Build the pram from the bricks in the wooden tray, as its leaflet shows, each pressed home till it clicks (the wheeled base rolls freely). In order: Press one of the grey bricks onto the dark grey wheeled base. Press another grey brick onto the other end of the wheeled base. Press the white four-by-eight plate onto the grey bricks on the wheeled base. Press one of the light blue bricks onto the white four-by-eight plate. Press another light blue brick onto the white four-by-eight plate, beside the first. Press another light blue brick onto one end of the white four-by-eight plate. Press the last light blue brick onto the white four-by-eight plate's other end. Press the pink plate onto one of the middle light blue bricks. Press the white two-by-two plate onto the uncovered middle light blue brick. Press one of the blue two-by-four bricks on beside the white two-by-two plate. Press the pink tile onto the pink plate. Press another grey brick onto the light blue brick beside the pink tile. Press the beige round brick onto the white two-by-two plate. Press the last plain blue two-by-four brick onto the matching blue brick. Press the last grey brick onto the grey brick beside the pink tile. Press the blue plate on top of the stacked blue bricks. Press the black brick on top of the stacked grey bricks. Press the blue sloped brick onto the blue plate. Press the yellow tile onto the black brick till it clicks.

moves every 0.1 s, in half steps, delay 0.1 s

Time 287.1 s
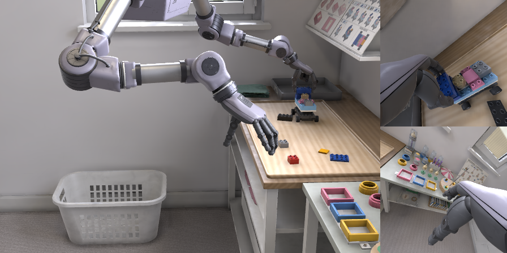C519 R536617550500600500595500469096t515488623i526605624m505606625r484606622l460602603e431569563 L626650793501600500400501499057t513489624i524417625m505417625r488457555l472460551e523578784

L498502499
L499502497
hold
L499504497
L499508497
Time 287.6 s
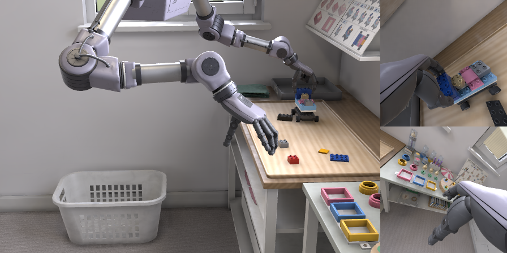C519 R536617550500600500595500469096t515488623i526605624m505606625r484606622l460602603e431569563 L626650792501600500400501499057t513489624i524417625m505417625r488457555l472460551e523579783

L497512496
L494518495499500502500
L491524495
L489528495
L487530495
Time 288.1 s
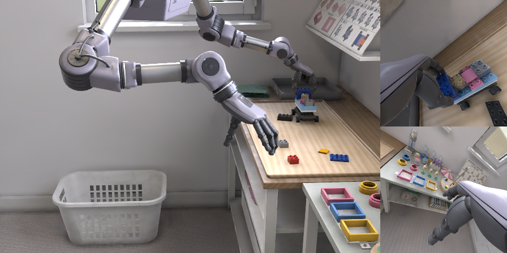C519 R536617551500600500595500469096t515488623i526605624m505606625r484606622l460602603e431569564 L626651791501600500400501499057t513490624i524418625m505417625r488457555l472460551e523579782

L488526496498500504500
hold
L488524496
hold
hold
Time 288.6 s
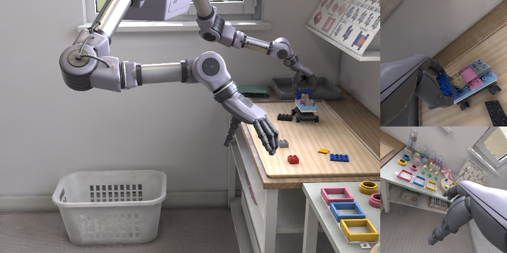C519 R537617551500600500595500469096t515488623i526605624m505606625r484606622l460602603e431569564 L626652791500600500400500499057t513489624i524417625m505417625r488457555l472460551e524580782

hold
L485530495
L483536494
L482538495
L484534496
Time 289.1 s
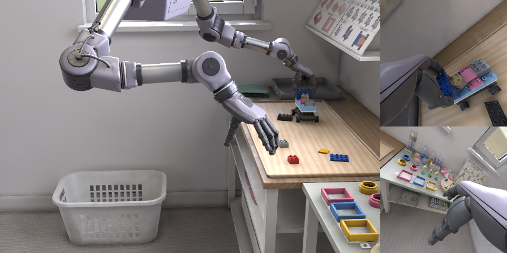C519 R537617551500600500595500469096t515488623i526605624m505606625r484606622l460602603e431569564 L626652791501600500400501499057t513489624i524418625m505417624r488457555l472460551e523580781

L489516499
L496500503499500502500
L500500504
L501500503500500500500
hold
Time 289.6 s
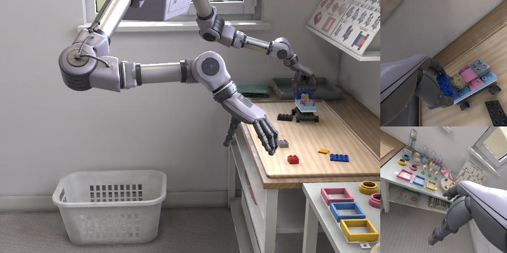C519 R536617550500600500595500469096t515488623i526605624m505606625r484606622l460602603e431569563 L626652792501600500400501499057t513489624i524417625m505417624r488457555l472460551e524579782

hold
hold
hold
Lt504465493i499516499m500516497
Lt501488499i500505500m500506499
Lt500501500i500499500m500500501
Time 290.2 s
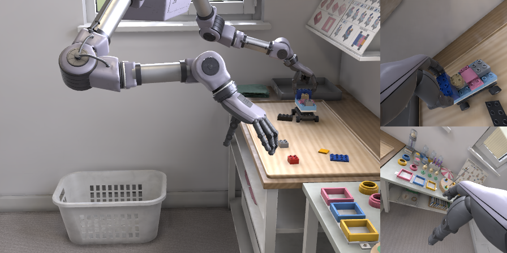C519 R536617550500600500595500469096t515488623i526605624m505606625r484606622l460602603e431569563 L626652792501600500400501499057t513489624i524417625m505417625r488457555l472460551e524579782

Lm500499500
Li500499500
Lt500499500i500499500m500499500
Lt500502500i500497500m500497500
Lt501506500i501494500m500493500r500501503l500501502
Lt501509500i501492500m500491500r500503506l500501504
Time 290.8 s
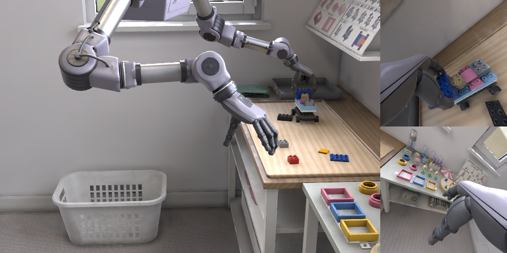C519 R536617550500600500595500469096t515488623i526605624m505606625r484606622l460602603e431569563 L626652792500600500400500499063t513493624i524414625m505414625r488457555l472460551e524579782

Lt501505500r500502507l501502505
Lt501501500i500498500m500498500r500502506l500501505
Li500501500m500501500r500500505l500501504
Li500502500m500502500r500500503
Lt500499500m500502500
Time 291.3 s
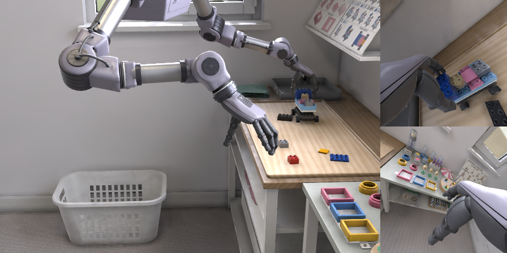C519 R536617550500600500595500469096t515488623i526605624m505606625r484606622l460602603e431569563 L626652792500600500400500499077t515499624i525407625m505406625r489460564l473462558e524579782

hold
hold
L500496500
L500486500
L500476500
L499470502
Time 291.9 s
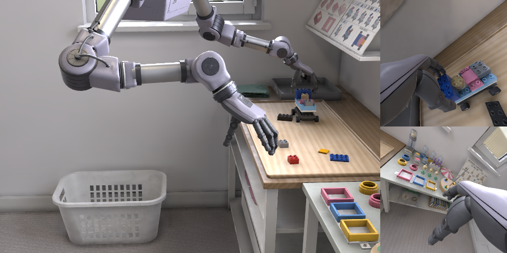C519 R536617550500600500595500469096t515488623i526605624m505606625r484606622l460602603e431569563 L626650791501600500400501499075t515498624i525409625m505408625r489460566l473462559e524579783

L500468500
L500478500
L500492500
hold
hold
B500499500
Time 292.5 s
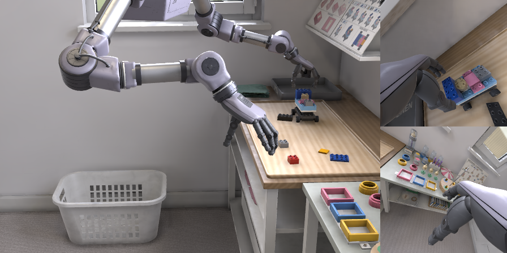C519 R536617550500600500595500469096t515488623i526605624m505606625r484606622l460602603e431569563 L626644791500600500400500499075t515498624i525409625m505408625r489460566l473462559e522575787

B503491500
B509477500
B515462500
B518454500
B518453500
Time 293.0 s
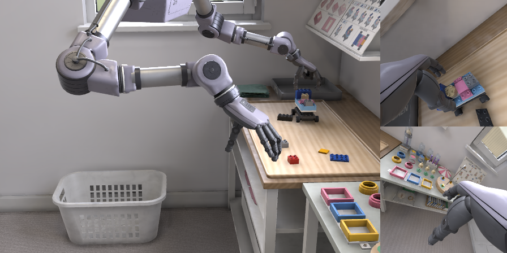C519 R537617538500600500595500469096t515488623i526605624m505606625r484606622l460602603e431569554 L626644779500600500400500499075t515498624i525409625m505408625r489460566l473462559e523575778

B515461500
B510473500
B505488500
hold
L499498506
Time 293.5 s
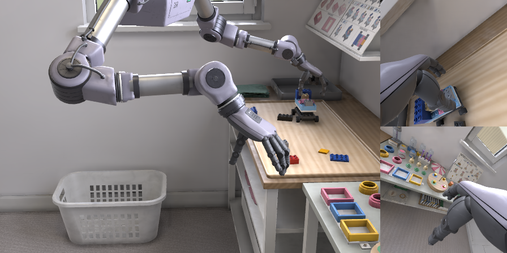C519 R538617521500600500595500469096t515488623i526605624m505606625r484606622l460602603e432569535 L627645762500600500400500499075t515498624i525409625m505408625r489460566l473462559e524575758

hold
hold
hold
hold
L490494484t500496500i500503500m500504500
L480490465500498500500t500492500i499507500m500507500
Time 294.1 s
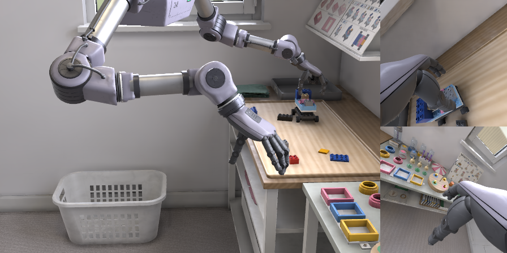C519 R538617522500600500595500469096t515488623i526605624m505606625r484606622l460602603e432569535 L627644764500600500400500499075t515498624i525409625m505408625r489460566l473462559e524575759

L465496444500496500500t500489500i499510500m500510500
L457504426500496500500t500489500i499511500m500511500
L450510417500496500500t500496500i500502500m500502500
L448512413499496502500t501483498i499508499m500508499r500500498l500500499
L449514414499496502500t501500500i500502500m500502500r500500501l500500501
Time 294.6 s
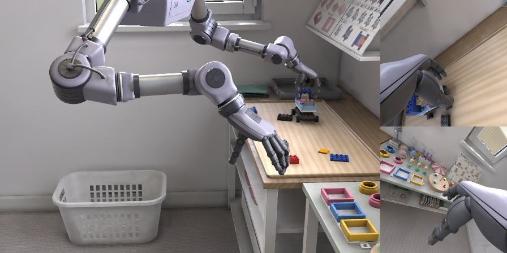C519 R538617522500600500595500469096t515488623i526605624m505606625r484606622l460602603e432569535 L618644748501600500400501496050t515486624i523421625m505420625r489460566l473462559e513579758

L451518415500496500500t500501500i500501500m500501500r500500501l500500501
L451522415500496500500t500505501i500500501m500500501
L451522415499496502500i500501500
L450524417499496502500t500499500
L450530417500496500500
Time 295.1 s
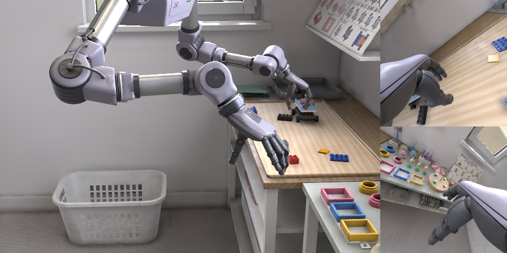C519 R537617522500600500595500469096t515488623i526605624m505606625r484606622l460602603e432569535 L604649725500600500400500491045t515483624i523423626m505423626r489460566l473462560e500592741

L451534419500496500500
L455538421
L459544430499498502500
L465548442500498500500
L477544461500498500500
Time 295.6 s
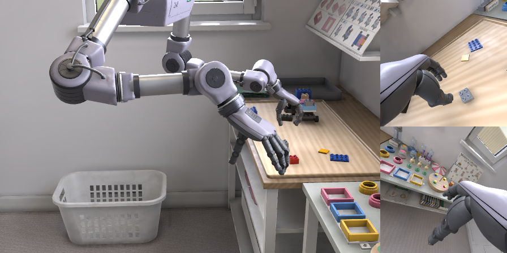C519 R537617522500600500595500469096t515488623i526605624m505606625r484606622l460602603e432569535 L591658703500600500401500488044t515482624i523424625m505423626r489460566l473462560e488600715

L488536480
L498520495
hold
hold
hold
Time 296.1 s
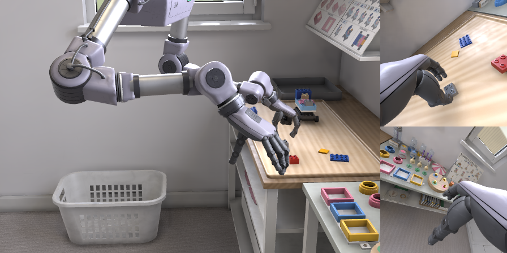C519 R538617522500600500595500469096t515488623i526605624m505606625r484606622l460602603e432569535 L588666698500600500401500487044t515482624i523424625m505423626r489460566l473462560e486601708

hold
hold
L501500503
hold
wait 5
L498508504500502500500
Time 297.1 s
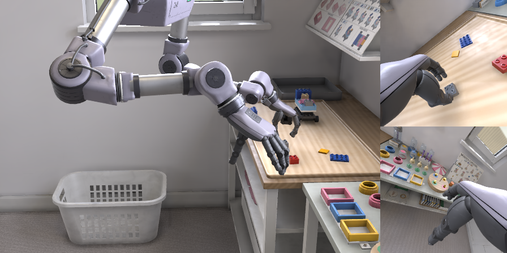C519 R538617522500600500595500469096t515488623i526605624m505606625r484606622l460602603e432569535 L588666698500600500401500487044t515482624i523424625m505423626r489460566l473462560e486601708

L496520507498504499500
L496528507
L498532504500502500500
L500526500
L500518500
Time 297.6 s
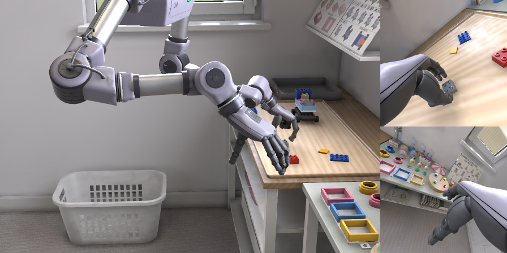C519 R537617522500600500595500469096t515488623i526605624m505606625r484606622l460602603e432569535 L588671699500600500401500489044t515482624i523424625m505423626r489460566l473462560e486601709

L500510500
hold
hold
Lt500499500i500502500m500502500
Lt500496500i500505500m500506500
hold
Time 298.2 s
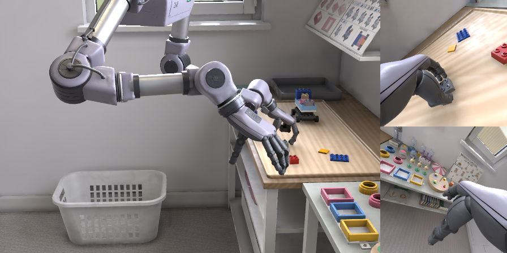C519 R538617522500600500595500469096t515488623i526605624m505606625r484606622l460602603e432569535 L588674699500600500401500489042t515482624i523425625m505425626r489460566l473462560e487601709

Lt500496500i500505500m500506500
Lt500496500i500505500m500506500
Li500505500m500506500
Lt499496500i500505500m500506500
Lt499501500i500505500m500501499
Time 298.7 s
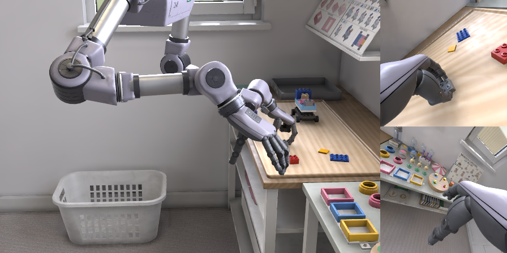C519 R538617522500600500595500469096t515488623i526605624m505606625r484606622l460602603e432569535 L588674699500600500401500489029t515477624i522433625m505433626r489460566l473462560e487601709

Lt500491498i500503499m500505498r500500499l500500499
Lt502475493i499510497m500511495r500500497l500500498
Lt505461485i499516494m500518492l500500497
Lt505459483i498519493m500520491r500500497
L500496500t505460482i498521492m500522490r500500497l500500498
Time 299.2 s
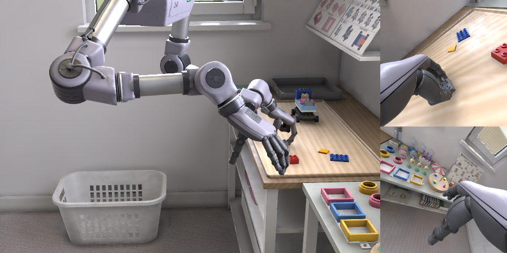C519 R538617522500600500595500469096t515488623i526605624m505606625r484606622l460602603e432569535 L588674699500600500401500489025t515475624i522434625m505435625r489460563l473462557e487601709

L504478506l500500498
L508456515r500500497l500500498
L521442538l500500498
L531436558500502500500r500499497l500499498
L540438576500504500500
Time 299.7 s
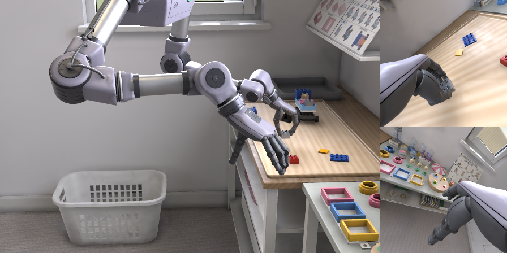C519 R537617522500600500595500469096t515488623i526605624m505606625r484606622l460602603e432569535 L591664705500600500401500490025t515474624i522434625m505435625r489459559l473462554e487600714

L543448583500504500500r500499498l500499498
L548454587500504500500
L549460590r500499498l500499498
L548466591502502501500
L549470590502504501500
